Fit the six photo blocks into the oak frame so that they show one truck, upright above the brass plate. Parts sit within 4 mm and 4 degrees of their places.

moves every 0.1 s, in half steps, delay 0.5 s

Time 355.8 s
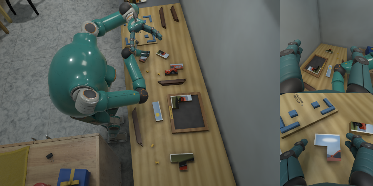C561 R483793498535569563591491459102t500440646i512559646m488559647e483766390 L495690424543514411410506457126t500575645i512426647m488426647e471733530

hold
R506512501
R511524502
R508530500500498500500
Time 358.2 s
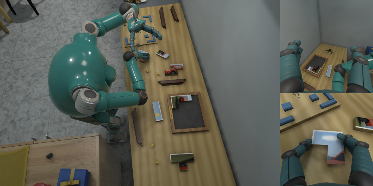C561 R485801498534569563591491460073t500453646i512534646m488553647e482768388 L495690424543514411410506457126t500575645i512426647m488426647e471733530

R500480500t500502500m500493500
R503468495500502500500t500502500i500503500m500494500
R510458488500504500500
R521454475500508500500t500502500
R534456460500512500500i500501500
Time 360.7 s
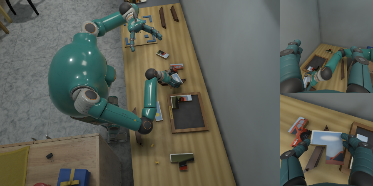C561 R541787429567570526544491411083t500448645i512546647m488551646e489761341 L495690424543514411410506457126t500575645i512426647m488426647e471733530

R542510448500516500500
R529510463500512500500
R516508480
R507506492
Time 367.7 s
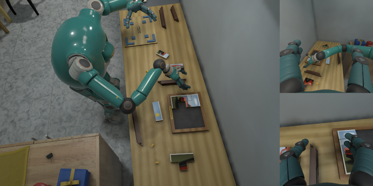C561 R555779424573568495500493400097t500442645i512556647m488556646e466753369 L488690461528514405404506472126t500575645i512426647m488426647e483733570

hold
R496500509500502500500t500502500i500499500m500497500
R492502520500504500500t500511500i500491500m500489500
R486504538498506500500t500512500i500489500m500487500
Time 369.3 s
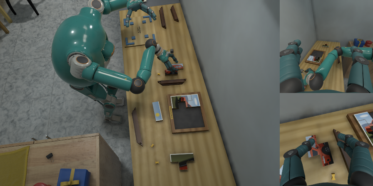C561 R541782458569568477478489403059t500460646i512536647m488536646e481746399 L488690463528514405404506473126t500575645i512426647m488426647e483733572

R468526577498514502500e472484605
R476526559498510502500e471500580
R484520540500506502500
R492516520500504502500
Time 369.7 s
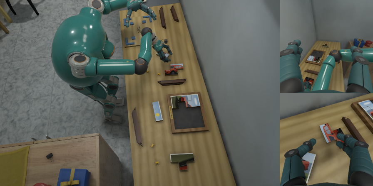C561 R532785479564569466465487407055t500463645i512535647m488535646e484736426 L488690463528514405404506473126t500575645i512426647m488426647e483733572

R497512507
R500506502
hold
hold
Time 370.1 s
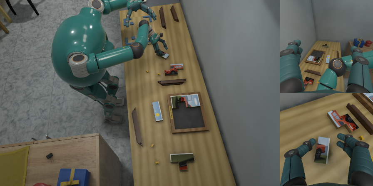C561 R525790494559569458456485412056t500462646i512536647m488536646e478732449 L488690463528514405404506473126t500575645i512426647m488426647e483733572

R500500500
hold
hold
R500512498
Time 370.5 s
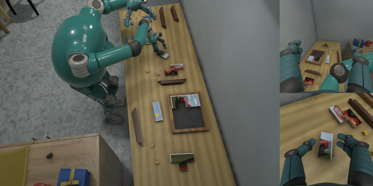C561 R524793498558569457454484413056t500462646i512536647m488536646e476734453 L488690463528514405404506473126t500575645i512426647m488426647e483733572

R499524496
R499530496
R500528498t500504500i500496500m500497500
R500522500t500505500m500496500
R498514500t500503500i500497500m500497500
Rt500506499i500495499m500495499
R500502500t500500499i500499500m500499500
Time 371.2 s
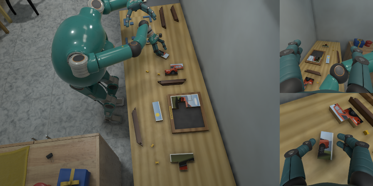C561 R524796498558569457454484413056t500462646i512536647m488536646e476735453 L488690463528514405404506473126t500575645i512426647m488426647e483733572

Rt500503500i500496500m500497500
Rt500504501i500496501m500496501
Ri500495500
Rt500501500i500499500m500499500
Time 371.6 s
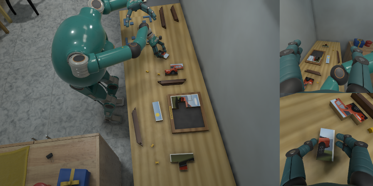C561 R524800498558569457454484413050t500466646i512533647m488533647e475738453 L488690463528514405404506473126t500575645i512426647m488426647e483733572

Rt500508497i500494498m500494498
Rt500515495i500489497m500488497
Rt500518494i500487496m500485496
Rt500514496i500492498
Ri500496499
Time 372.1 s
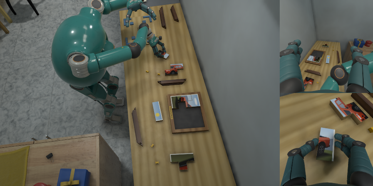C561 R524801498558569457454484413040t500471646i512528647m488529647e475738453 L488690463528514405404506473126t500575645i512426647m488426647e483733572

Rt500509498i500501501m500485497
Rt500506499i500503502m500488498
R500498500t500503500i500506502m500490498
R500492500t500502500i500506502m500491499
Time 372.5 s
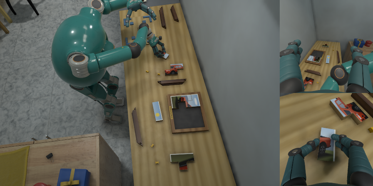C561 R524801498558569457454484413031t500475644i512518644m488530647e475738453 L488690463528514405404506473126t500575645i512426647m488426647e483733572

R500482500t500501500i500505501m500493499
R503470497t500501500i500504501m500494499
R506460490m500495499
R517454476502496500500
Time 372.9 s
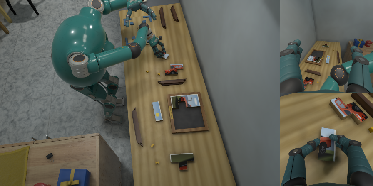C561 R524801498558569457454484413031t500475645i512516644m488530647e475738453 L488690463528514405404506473126t500575645i512426647m488426647e483733572

R526456459502494500500m500495499
R538464438500492500500m500494499
R545474425498490500500t500503499
R549486415500488500500
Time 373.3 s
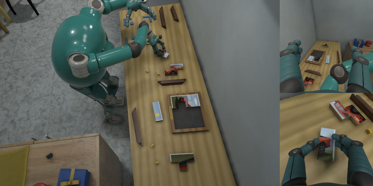C561 R524797498558569457454484413036t500473646i512522646m488529647e476736452 L488690463528514405404506473126t500575645i512426647m488426647e483733572

R548496410500488500500m500495499
R545502406500488500500t500504499m500494499
R545500406500486500500t500505499i500499500
R541500407500486500500m500493499
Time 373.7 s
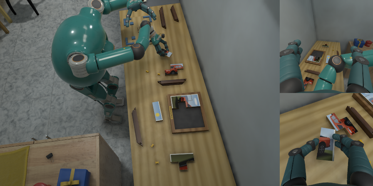C561 R528788491559569459457485411037t500472646i512523646m488529647e482729441 L488690463528514405404506473126t500575645i512426647m488426647e483733572

R539500405500488500500
R535500406500488500500
R533500407500486498500t500504499m500494499
R528500406500486498500t500503499i500501500
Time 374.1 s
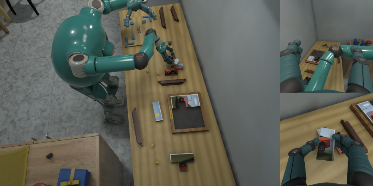C561 R540786470563569465466485407037t500472646i512523646m488529647e486725420 L488690463528514405404506473126t500575645i512426647m488426647e483733572

R526500404500488500500m500495499
R524498405500488500500t500502500
R522498405500486500500t500503499m500494498
R516500404500486500500t500505499i500499500m500493498
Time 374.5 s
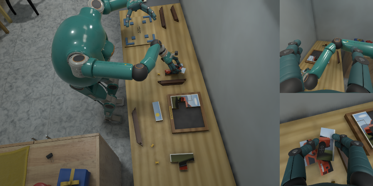C561 R549786450566569472475485404036t500473646i512522646m488529647e484722400 L488690463528514405404506473126t500575645i512426647m488426647e483733572

R514500405500488500500
R511500403500488500500t500507499i500498500
R510500404502486500500e455484444
R506498405502486500500t500506499
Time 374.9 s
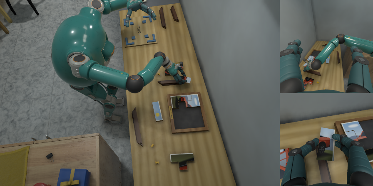C561 R555786429569569478485485402037t500472646i512523646m488529647e478720381 L488690463528514405404506473126t500575645i512426647m488426647e483733572

R503498403500488498500t500504499i500501500m500494499
R499502402500488500500t500502499i500502500
R497500402500486500500m500495499
R495500403500486498500t500502499i500502500
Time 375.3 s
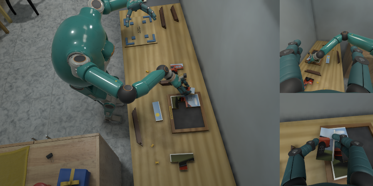C561 R558786408571569485495484401036t500472646i512522646m488528647e469718366 L488690463528514405404506473126t500575645i512426647m488426647e483733572

R491504404500488498500t500504499i500500499m500494499e468484476
R489508412500490500500t500507498i500498499m500492498e476482485
R492508426500490500500t500509498i500496499m500490498e481488490
R493510442500492500500t500510498i500496500m500489498
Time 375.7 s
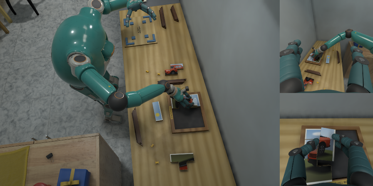C561 R559786387572569493505485401036t500473646i512522646m488529647e459715355 L488690463528514405404506473126t500575645i512426647m488426647e483733572

R493514461t500509498
R496508480498498500500t500507499i500499500m500490498
R498506492t500504499i500501500m500492498
R500502498t500502499i500503500m500493498
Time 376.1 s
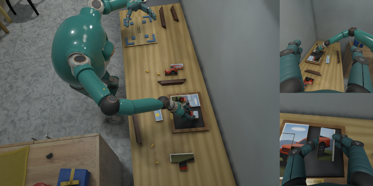C561 R557787367572569500514485402036t500472645i512523645m488528647e451712350 L488690463528514405404506473126t500575645i512426647m488426647e483733572

R500502500i500504501m500494499
Rt500502500m500495499
Rt500504499i500501500m500493498
Rt500506498i500498499m500492498
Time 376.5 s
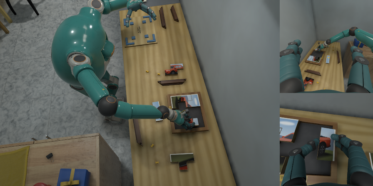C561 R556790358572569503518485403033t500474645i512519645m488529647e450712349 L488690463528514405404506473126t500575645i512426647m488426647e483733572

hold
Rt500507499
Rt500508499i500498500m500491498
Rt500509498i500498500m500490498
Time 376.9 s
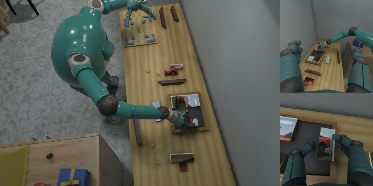C561 R556790357572569503518484403036t500472645i512523646m488529647e450712349 L488690463528514405404506473126t500575645i512426647m488426647e483733572

R500506502500498502500t500507498i500499500m500491498
R501512504499496504500t500505499i500501501m500492499
R500514502t500503499i500503501m500493499
R500516500498500502500t500502500m500494499
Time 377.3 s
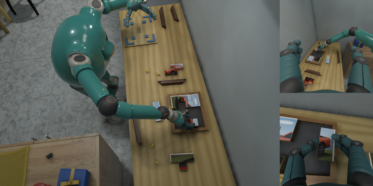C561 R556790357572569503518484403035t500473645i512521645m488528647e450712349 L488690463528514405404506473126t500575645i512426647m488426647e483733572

R500516500t500501500i500503501m500495499
R500516500498500500500i500502500
R500514500i500502500m500496499
R500514500
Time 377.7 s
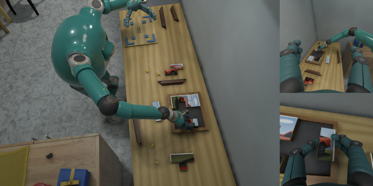C561 R556791358571570504520485403034t500473645i512520645m488529647e451712350 L488690463528514405404506473126t500575645i512426647m488426647e483733572

R500510498
hold
R500500498t500501500m500499500
Rt500499500m500501500
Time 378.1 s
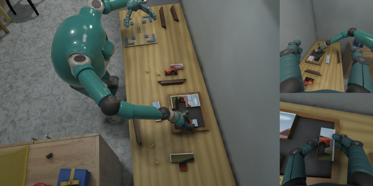C561 R556795358570571503520484403037t500472646i512523646m488529647e452714350 L488690463528514405404506473126t500575645i512426647m488426647e483733572

Rt500498500i500502500m500502500
Rt500496500i500504500m500503500
Rt500495500i500506500m500505500
Rt500495500i500507500m500504500
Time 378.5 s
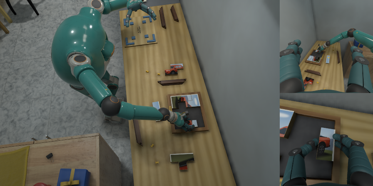C561 R556797358570571503520483404037t500472646i512524646m488529647e452715350 L488690463528514405404506473126t500575645i512426647m488426647e483733572

Ri500506500
Rt500498499m500500499
hold
hold
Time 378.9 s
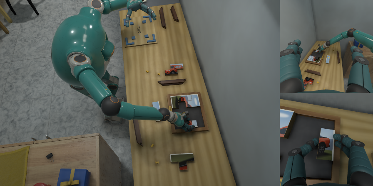C561 R556797358570571503520483404042t500470646i512526646m488531647e452715350 L488690463528514405404506473126t500575645i512426647m488426647e483733572

hold
R500494500
R500486500
R498474500500502500500
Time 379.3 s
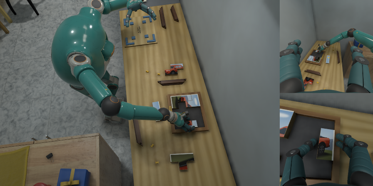C561 R556797358570571503520483404051t500465646i512532646m488534647e452715350 L488690463528514405404506473126t500575645i512426647m488426647e483733572

R493468504500506500500t500498500i500503500m500503500
R482466512500514502500e481478490
R473468516502524502500e479482488
R462476523500534500500e477492487
R455484526500542500500
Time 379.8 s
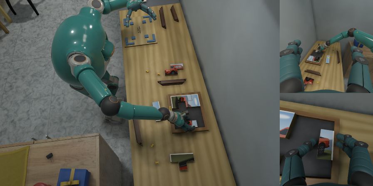C561 R556796358570571503520483404052t500465645i512533646m488533646e452714350 L488690463528514405404506473126t500575645i512426647m488426647e483733572

R449494530500548500500
R448498532500550500500
R448500532500552498500
R447502530500552498500
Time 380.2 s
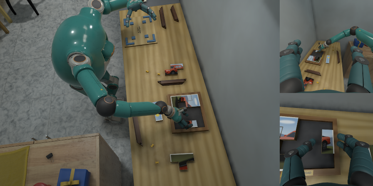C561 R552788360570571493507484402056t500463645i512536646m488536646e448710348 L488690463527514405404506473126t500575645i512426647m488426647e483733572

R447502528500552500500e536504523
R447502530500552500500e541504528
R447500530500552500500e541508530
R447500530498552502500e542512532
